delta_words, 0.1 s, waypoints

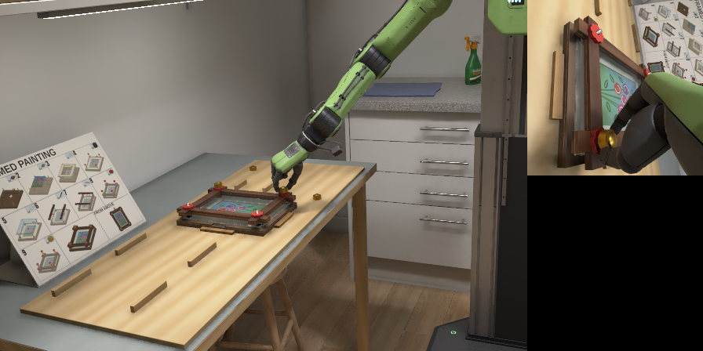R 14 566 1672, -20 90 39, -89 0 -45, 10, tips 16 29 124, 15 64 126, 6 44 65, -10 42 58. Base. Camera 648, -2 30 95, 100 7 0

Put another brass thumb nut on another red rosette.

R away 1 tipnear 3 cw 17 tipright 1 close 10t500506498i501492498m500500499r500500499 B499500501
